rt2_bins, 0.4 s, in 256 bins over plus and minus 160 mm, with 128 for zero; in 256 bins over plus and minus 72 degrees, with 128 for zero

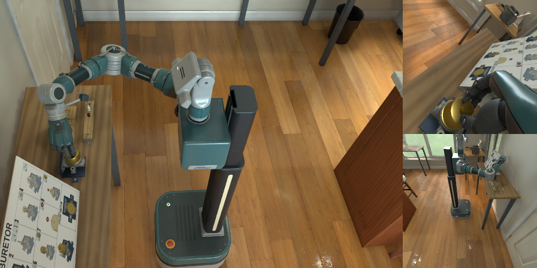R 504 7 981, 0 1 -100, -22 98 1, 15, tips 14 32 124, 24 62 125, 6 62 125, -9 40 60, -21 40 55. Base. Camera 217 815 2193, -13 -58 -81, -99 9 9

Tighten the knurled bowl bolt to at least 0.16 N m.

0 127 128 128 127 129 54 255 129 132 127 128 126 127 128 126 127 128 129 127 128 129 126 128 128 128
